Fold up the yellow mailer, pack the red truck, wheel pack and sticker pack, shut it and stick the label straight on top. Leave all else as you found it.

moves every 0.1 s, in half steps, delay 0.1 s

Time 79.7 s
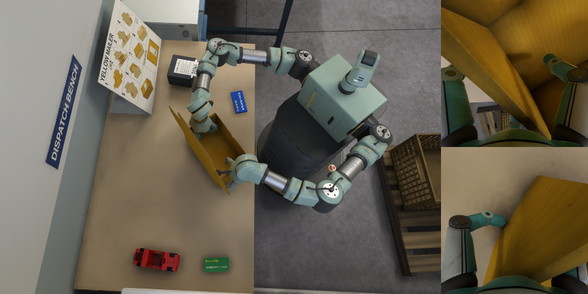C569 R485817386499600500555501417034t500475632i522511631m478513632e503765454 L522815336489598515444481581114t500562646i558467646m442468646e595758303

Rm501499500 Li499499500m500498500
R503502500 L503504500i498500500m502498500
R504508498503500500500 L504500501503500503500i497500501m504500501
R506514500504500501500 L506498500504502501500i496500501m505500501
R507508498 L506494500i495501501m506501501
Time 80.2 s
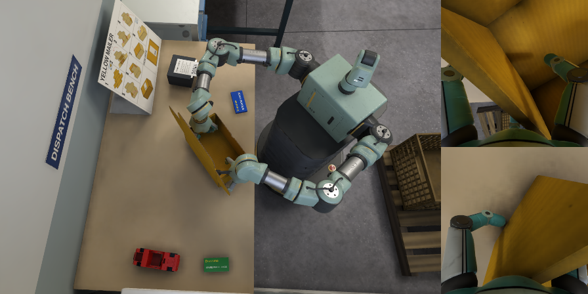C569 R485817386499600500555501417035t500475632i522512632m478513633e503765454 L522815336489598515444481581118t500563647i559467646m439465645e595758303

R506502500 L506488497i495501501m507502502
R504496498 L504470498501500501500i495502501m505503501
R504492498 L504448498i497502500m502503500
R504486498 L503430500i500501500
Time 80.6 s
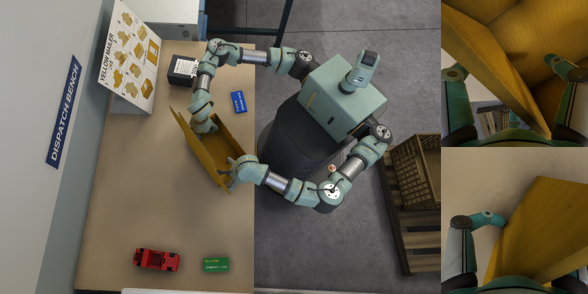C569 R485817386499600501555502417035t500475632i522512632m478513633e503765453 L522814336489598517445480581111t500563647i554467647m445467647e595758302

R504474498 L503424500m500501500
R504446498 L503424500
R503414500 L503422500
R503388500 L503422500
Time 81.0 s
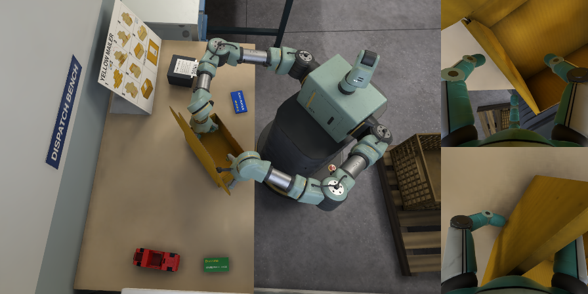C569 R486814386499600502555502417035t500475632i522512632m478513633e504763452 L522803336488598517445479581109t500563647i553469647m446469646e596751304

R503374500 L504422501
R503368500 L504424501
R511376502 L512432492500496500500
R536402514 L537462472500482497500
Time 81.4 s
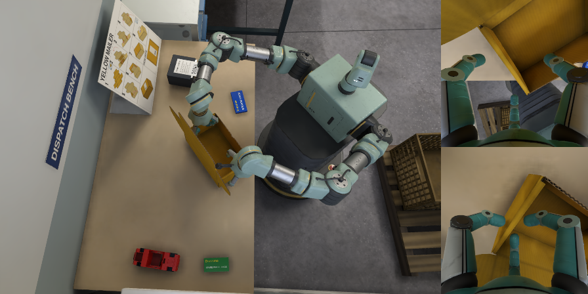C569 R485796386499600502555502417035t500475632i522512632m478513633e507751451 L523790336488598517445479581109t500563647i554469647m446469647e597744307

R555436523 L564490448500468494500
R548466522 L585514429498456493500
R529484513 L590520423498452493500
L589522422498452493500
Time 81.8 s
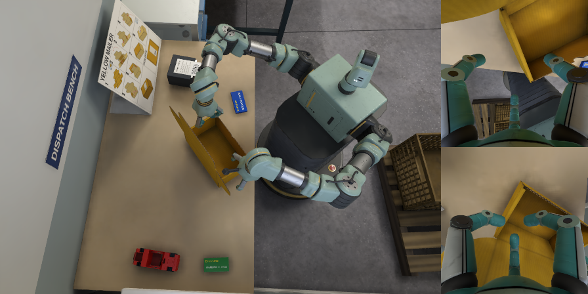C569 R491783388498600502555502417035t500475632i522512632m478513633e510743453 L530787330488598515434481573109t500563647i554469647m446469647e604741302

L588524423500452494500
R503498500 L588524423498452493500
L586524424498452493500
L585522423500452492500
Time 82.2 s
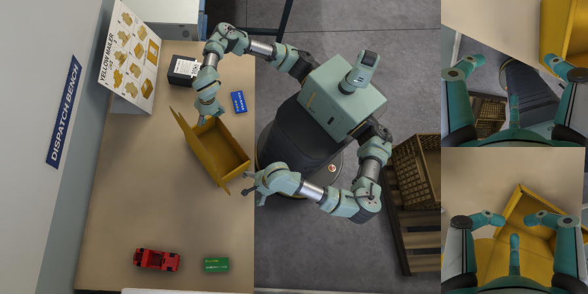C569 R492783389499600502555502417035t500475632i522512632m478513633e510743454 L544791317487599511416483552109t500563647i554469647m446469647e619743291

L583524425500454492500
L582524423500454492500
L581524425498454493500
L578524425498452493500
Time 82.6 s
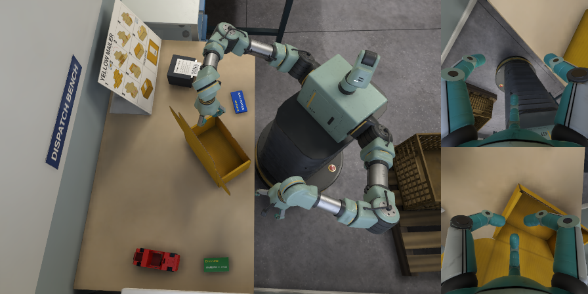C569 R493783389499600502555502417035t500475632i522512632m478513633e510743454 L558795305489599508405487529109t500563647i554469647m446469647e632746284

L578522425498452493500
L578524425498452493500
L578522425498452493500
L578524425498452493500
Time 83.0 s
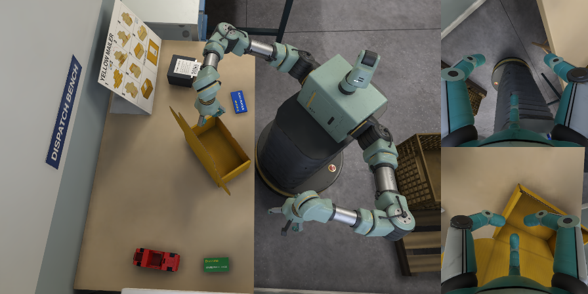C569 R493783389499600502555502417035t500475632i522512632m478513633e510743453 L570799293491599505400491502109t500563647i554469647m446469647e645749280

L578524425498452493500
L576524426498452493500
L576524426498452493500
L576522426497452492500
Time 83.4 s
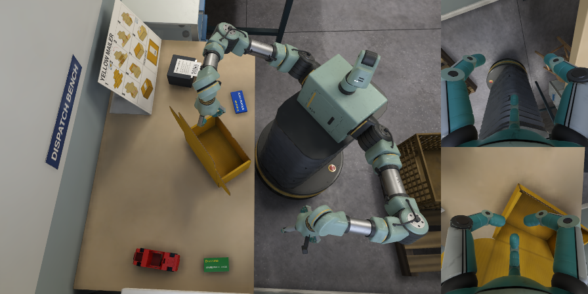C569 R493783389499600502555502417035t500475632i522512632m478513633e510743453 L583803280494600502403494476109t500563647i554469647m446469647e656752277

L578522425498452490500
L578522425498452493500
L574520432498458493500
L552514456498470496500
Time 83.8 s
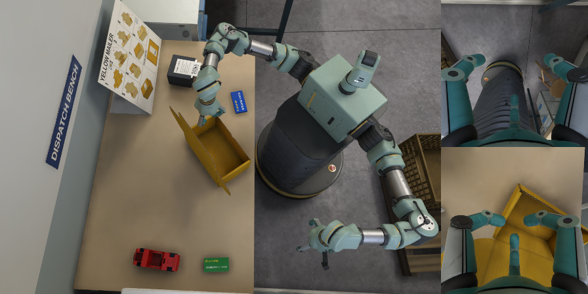C569 R493783389499600502555502417035t500475632i522512632m478513633e510743453 L595807268498600500413498451109t500563647i554469647m446469647e666756276

hold
hold
hold
hold
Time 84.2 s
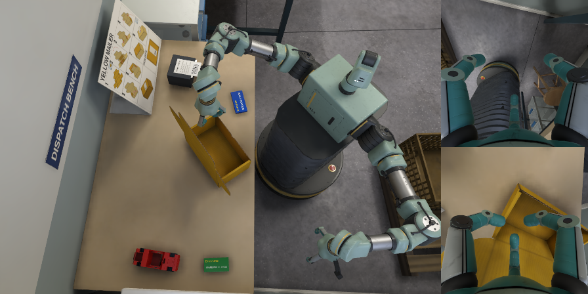C569 R493783389499600502555503417035t500475632i522512632m478513633e510743453 L602809262500600500420500440109t500563647i554469647m446469647e671758276

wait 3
R500496506 L500496503
hold
hold
R502498504 L500496503
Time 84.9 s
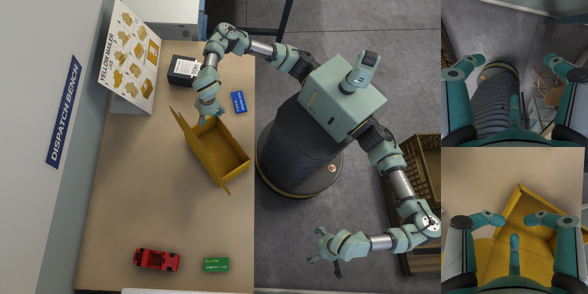C569 R493782389499600502555503417035t500475632i522512632m478513633e510743454 L602809262500600500420500440109t500563647i554469647m446469647e671758276

hold
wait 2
R501492501 L500490503
R501482501e500486494 L500480503e493482499
R501468501e500472494 L501466501e493468499
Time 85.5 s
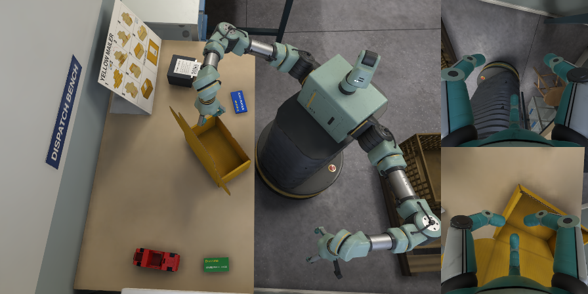C569 R493782389499600502555503417035t500475632i522512632m478513633e510743454 L601809262500600500420500440109t500563647i554469647m446469647e671758276

R501452501e498456496 L501452501e493454499
R502442504e500446494 L501442501e493444499
R502432504e501438493 L501432501e492438500
R500430503e501438493 L500430503e492438500
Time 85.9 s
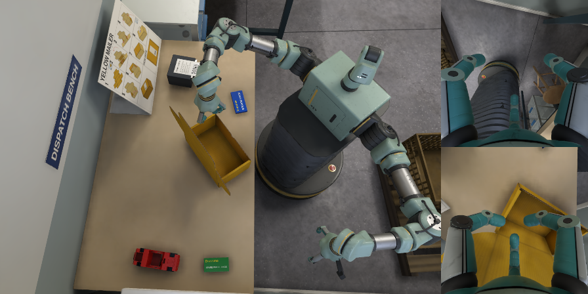C569 R493775389499600502555503417035t500475632i522512632m478513633e510737454 L601802262500600500420500440109t500563647i554469647m446469647e670752276

R501434501e501440493 L500434503e493440499
R501440501e498444493 L500440503e493442499
R501444501e500444494 L501442501e493442499
R500442503e500444494 L501440501e493444499
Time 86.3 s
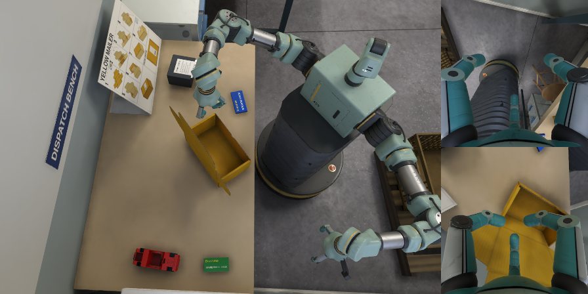C569 R493764389499600502555503417035t500475632i522512632m478513633e511727454 L601791262500600500420500440109t500563647i554469647m446469647e670742277

R500444503e500446494 L503442503e493446499
R502446504e498450496 L502444504e493448499
R503446503e500450494 L502444504e493448499
R503450503e497452494 L500448503e493450499
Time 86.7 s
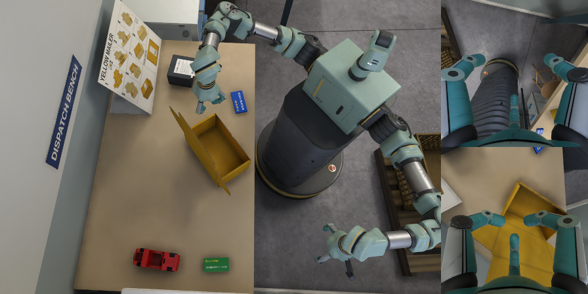C569 R493756389499600502555503417035t500475632i522512632m478513633e511718454 L602782262500600500420500440109t500563647i554469647m446469647e670733277

R501446501e498450493 L501446501e493448499
R500446503e498448493 L501446501e493446499
R500444503e500446494 L501444501e493446499
R500444503e500446494 L500442503e493446499
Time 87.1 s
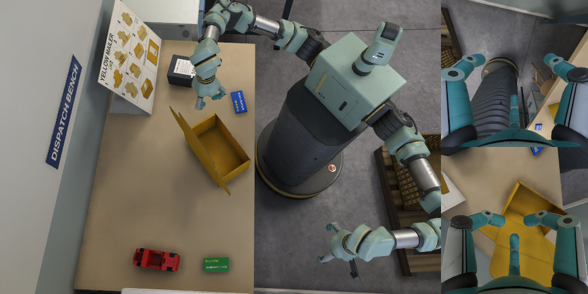C569 R493747389499600502555503417035t500475632i522512632m478513633e511709454 L601774262500600500420500440109t500563647i554469647m446469647e670724277

R503444503e498448493 L500444503e493446499
R503446503e498450493 L500444503e493446499
R503448503e498450493 L501446501e493448499
R500446503e500450494 L501444501e493448499
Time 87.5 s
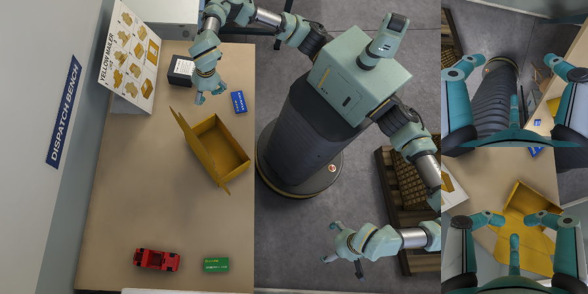C569 R493739389499600502555503417035t500475632i522512632m478513633e511701454 L601765262500600500420500440109t500563647i554469647m446469647e670716277

R500446503e500450494 L503446503e493448499
R500450503e497452494 L502450504e493450499
R503460503e496458496 L502460504e494454497
R502474504e494472497 L500472503
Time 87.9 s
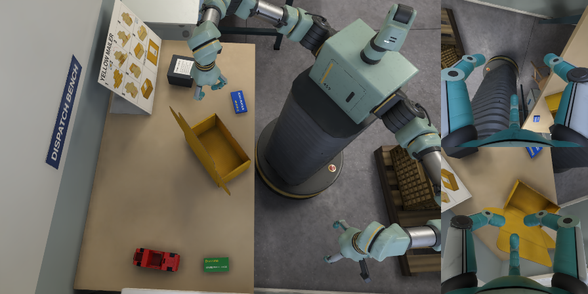C569 R493730389499600502555503417035t500475632i522512632m478513633e511692454 L601757262500600500420500440109t500563647i554469647m446469647e671707277

R500486503
R500494503
hold
hold
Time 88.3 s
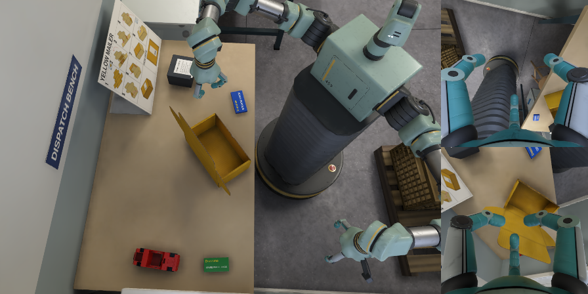C569 R493729389499600502555503417035t500475632i522512632m478513633e510689454 L601755262500600500420500440109t500563647i554469647m446469647e671703276

hold
hold
B500502495
B500505485
B501510471
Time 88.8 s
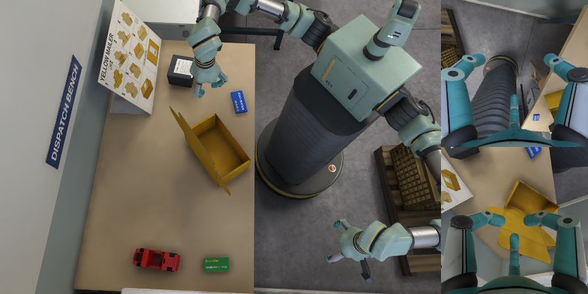C569 R493728390499600502554502416035t500475632i522512632m478513633e510689454 L600755262500600500420500440109t500563647i554469647m446469647e670703276

B502514458
B502519447
B502522437
B503525428
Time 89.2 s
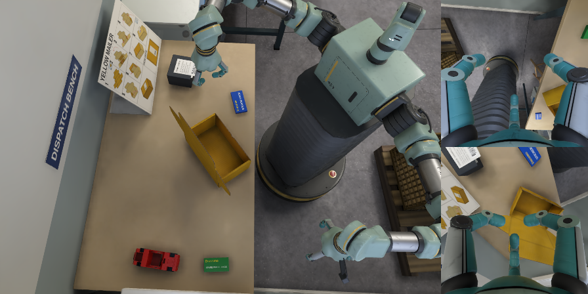C569 R494729402499600502544502410035t500475632i522512632m478513633e518689463 L585755262500600500413500451109t500563647i554469647m446469647e658703269

B504527422
B504529418
B504529417
B504529417
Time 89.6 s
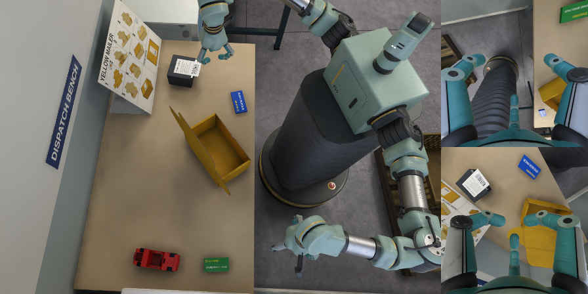C569 R500728423499600502523502403035t500475632i522512632m478513633e536689476 L558755266500600500404500471109t500563647i554469647m446469647e632703257

B504527421
L503496503 B503525426
B503523435
B502520444
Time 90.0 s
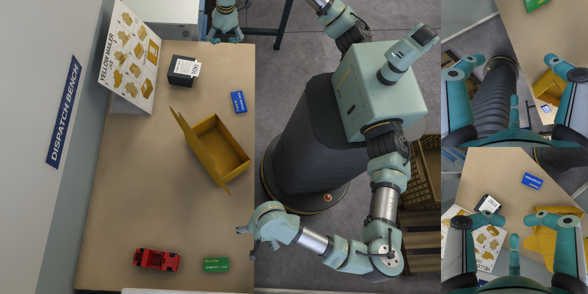C569 R510728442500600503502503400035t500475632i522512632m478513633e557689487 L534755276500600500400500492109t500563647i554469647m446469647e603703252

B502516455
B501511468
B501506482
hold
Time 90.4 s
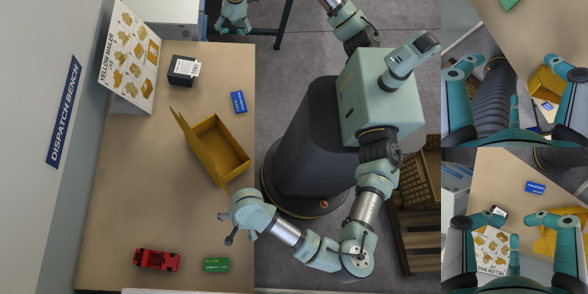C569 R517728451500600503490503401035t500475632i522512632m478513633e571689490 L521755283500600500400500503109t500563647i554469647m446469647e585703251

hold
hold
hold
hold
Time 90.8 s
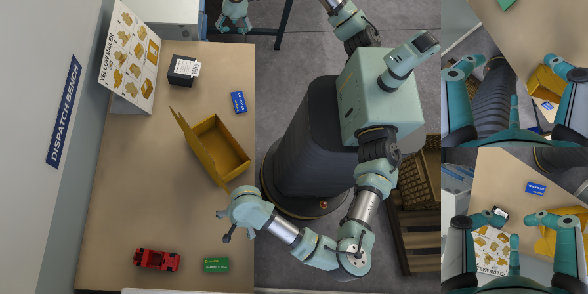C569 R517728452500600502490502401035t500475632i522512632m478513633e572689491 L521755285500600500400500504109t500563647i554469647m446469647e583703251

L495512490500484500500
L491526481500470500500
L485538472500456500500
L485542469500452500500
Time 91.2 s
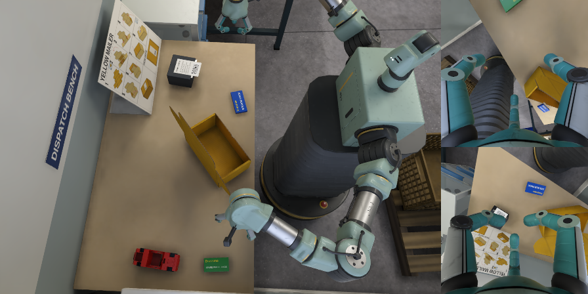C569 R517728451500600503490503401035t500475632i522512632m478513633e572689490 L520757283500600500400500495109t500563647i554469647m446469647e583704251

L483542468500452500500
L483542468500452500500
L482542470500452500500
L482542470499452501500
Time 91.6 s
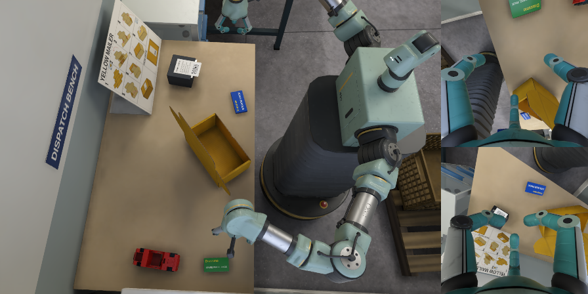C569 R517728451500600503490503401035t500475632i522512632m478513633e572689491 L517765277500600500405500468109t500563647i554469647m446469647e583708251

L483542471499452501500
L482542470499452501500
L482542470500452500500
L482542470500452500500
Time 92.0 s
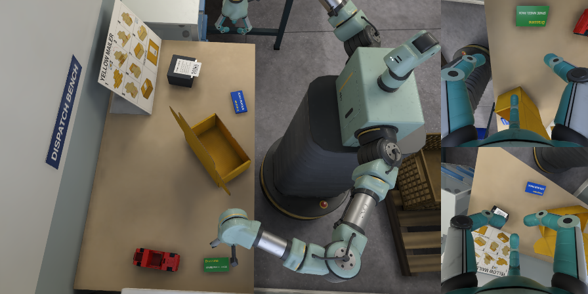C569 R517728451500600503490503401035t500475632i522512632m478513633e572689491 L514772272500600500417500444109t500563647i554469647m446469647e581712250

L483542471500452500500
L485542469499452501500
L483540468499450501500
L483540468499450501500
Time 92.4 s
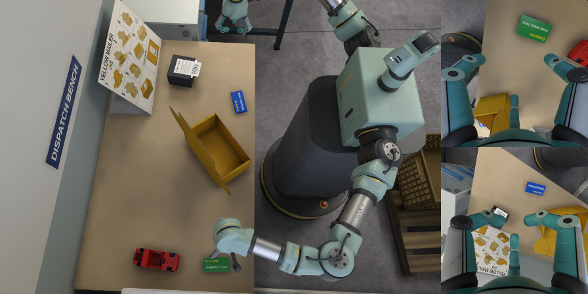C569 R517728451500600503490503401035t500475632i522512632m478513633e572689491 L510780267500600500435500424109t500563647i554469647m446469647e580716251

L482540470500452500500
L483542471500452500500
L482542470500452500500
L483542471499452501500
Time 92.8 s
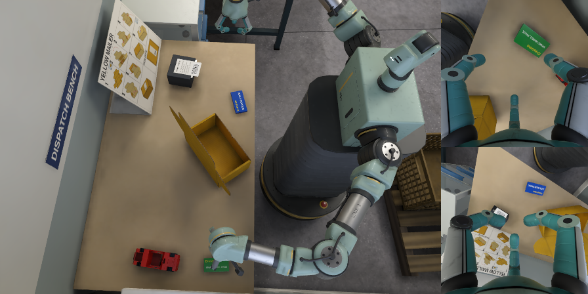C569 R517728451500600503490503401035t500475632i522512632m478513633e572689491 L507787261501600500458500409109t500563647i554469647m446469647e577720252

L482542470499452501500
L485542469499452501500
L483542468499452501500
L483538471500454500500
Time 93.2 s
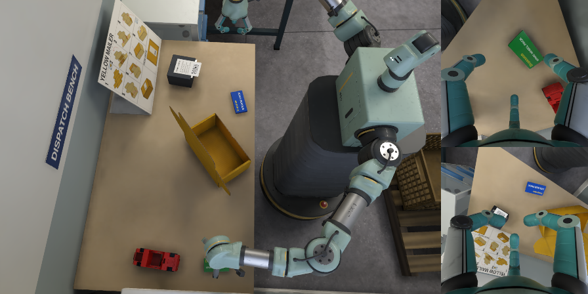C569 R517728451500600503490503401035t500475632i522512632m478513633e572689491 L504794256500600500484500401109t500563647i554469647m446469647e575725254

L489528479500466500500
hold
hold
hold
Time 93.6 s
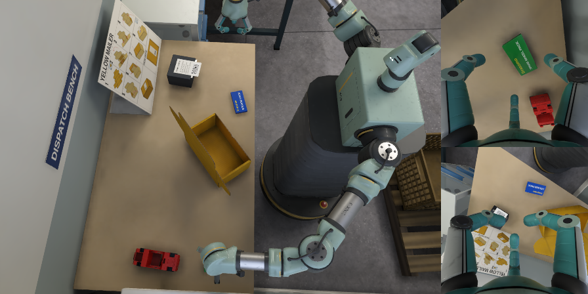C569 R517728451500600503490503401035t500475632i522512632m478513633e572689491 L502799253501600500503500400109t500563647i554469647m446469647e572728256

L503496503
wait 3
L502496504
hold
hold
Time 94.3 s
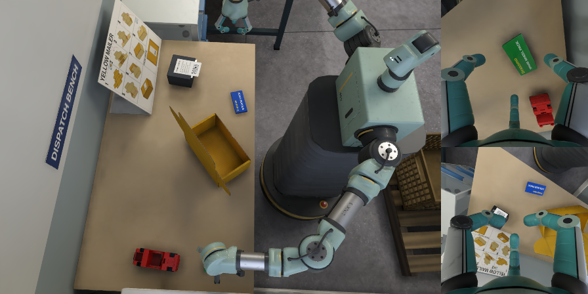C569 R517728451500600503490503401035t500475632i522512632m478513633e572689491 L502799253501600500503500400109t500563647i554469647m446469647e572728256

L501522499t500491500i494504500m507504500
L501550496t500488500i490506500m510506500
L503574494t500489500m510506500
L503576494t500494500i490506500m510506500
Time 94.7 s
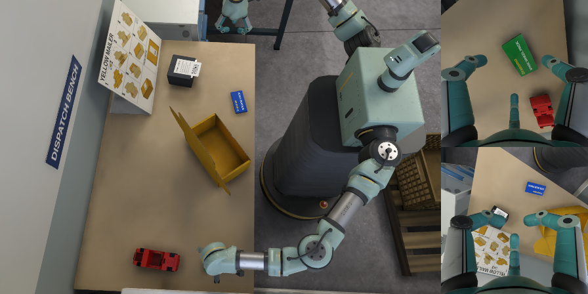C569 R517728451500600503490503401035t500475632i522512632m478513633e572689491 L502802253501600500503500400097t500556647i549471647m451472647e571730256

L503564497t500496500i490506497m510506496
L503550500t500496500i490506494m510506493
L503532503t500493499i491505491
L503518503t500489493i496503494m504503495
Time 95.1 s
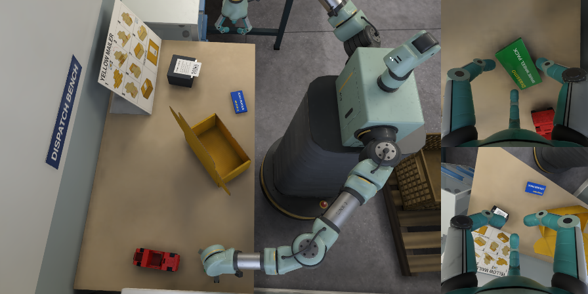C569 R517728451500600503490503401035t500475632i522512632m478513633e572689491 L502814252501600500503500400072t500549647i536479644m464479643e570736258

Lt500494497i498501500m503502499
Lt500495501i494504500m507504498
Lt500491502i489507498m512508496
Lt500488500i487509495m514509495
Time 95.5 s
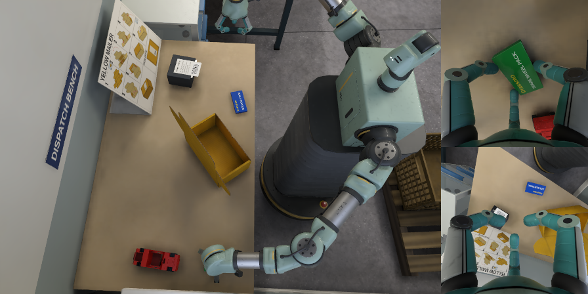C569 R517728451500600503490503401035t500475632i522512632m478513633e572689491 L502816252501600500503500400062t500544644i532481640m468481639e569737259

Lt500487498m510507496
Lt500484497i494507496m505507496
Lt500486497i495507495m505507495
L503496500
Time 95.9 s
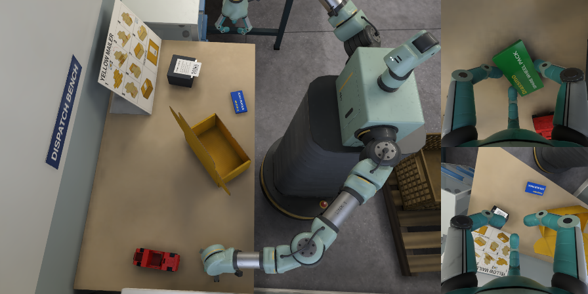C569 R517728451500600503490503401035t500475632i522512632m478513633e572689491 L502816252500600500503500400050t500544646i523483637m478483637e569737259

L504484501t500488498i498505497m503506497
L504466501t500486498i497506498m503506498
L504426501
L503390506
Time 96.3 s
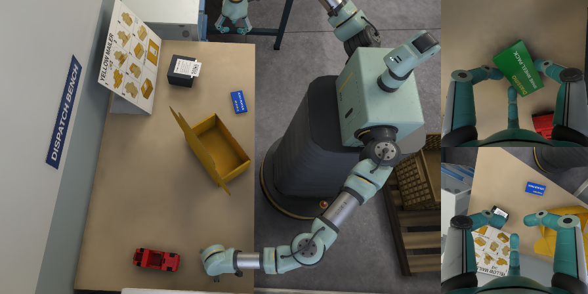C569 R517728451500600503490503401035t500475632i522512632m478513633e572689491 L502815252500600500503500400049t500544647i521483635m479484634e570737258

L502368527499496501500t500486497
L506366552500494500500
L510374575500490500500e504430498
L515380584500490500500e501436501
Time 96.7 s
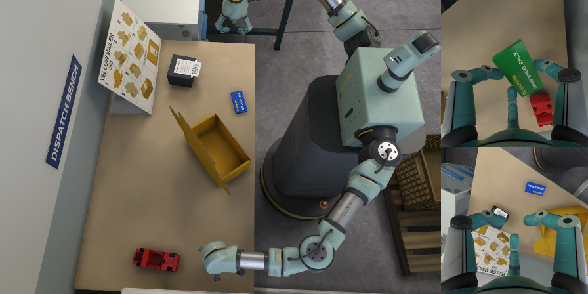C569 R517728451500600503490503401035t500475632i522512632m478513633e572689491 L502797255500600500504500400048t500544647i521483635m480483635e572727255

L522384588500488500500
L529386589500488500500
L535390592501486499500
L540394595501486499500
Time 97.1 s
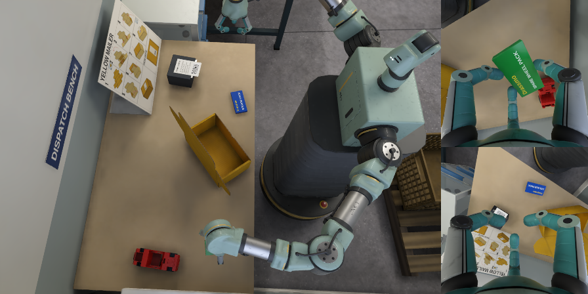C569 R517728451500600503490503401035t500475632i522512632m478513633e572689491 L504778268499600499510500401048t500544647i521483635m480483635e574717255

L545402599501486499500
L549408603500486500500
L554416607500486500500
L558422611500486500500
